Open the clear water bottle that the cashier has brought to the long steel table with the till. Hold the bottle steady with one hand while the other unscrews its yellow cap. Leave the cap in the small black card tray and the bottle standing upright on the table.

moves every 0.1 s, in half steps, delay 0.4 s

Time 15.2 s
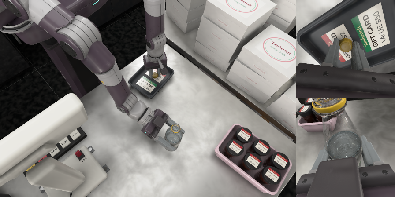C562 R528682308579538451447500415063e456598352 L508702394500600500402500479028e499576405

hold
L498496500
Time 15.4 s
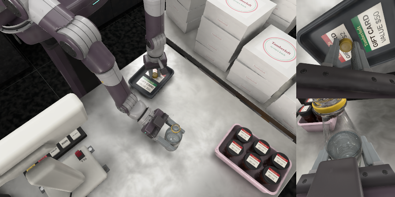C562 R528682308579538451447500415066e456598352 L508702394500600500402500479028e499576405

hold
R496498501 L498494500
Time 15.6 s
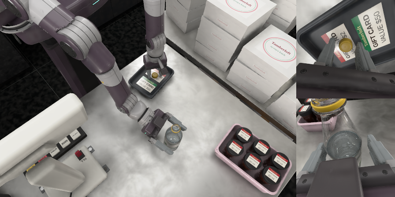C562 R528682308579538451447500415094e456598352 L508702394500600500402500478046e499576405

R493496504 L499490502
R484492510 L499476502
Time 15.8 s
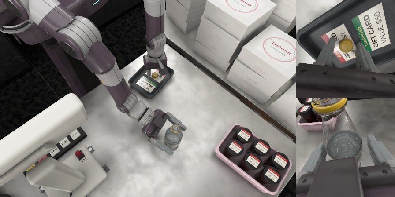C562 R528682308579538451447500415094e456598352 L508702394500600500402500478046e499576405

R475488516 L499460502
R463480525 L498444500
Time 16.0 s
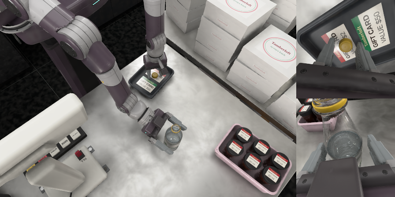C562 R528682308579538451447500415094e456598352 L508702394500600500402500478046e499576405

R450474533 L498432500
R445472536 L499436502
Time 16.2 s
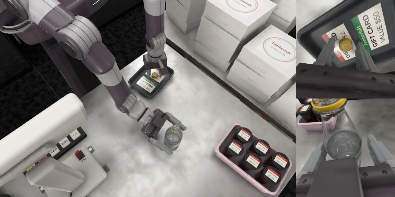C562 R527682308579538451447500415094e456597352 L508701395500600500402500478046e499573406

R445474536 L499454502
R456480529 L498474500
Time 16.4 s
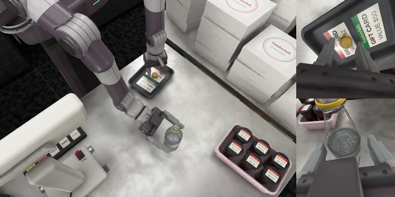C562 R524680310579538451447500415094e456593353 L508696394500600500402500478046e498568407

R471486517
R484492510 L500498500
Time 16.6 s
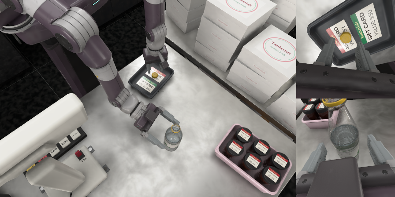C562 R518677314579538451447500415094e455589353 L508688394500600500402500478046e496561409

hold
hold
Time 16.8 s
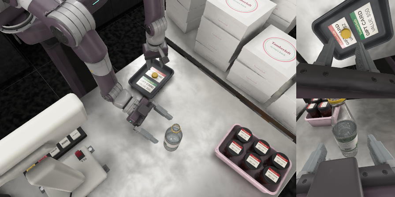C562 R512675318579538451447500415094e454585354 L508684395500600500402500478046e496559409

hold
hold
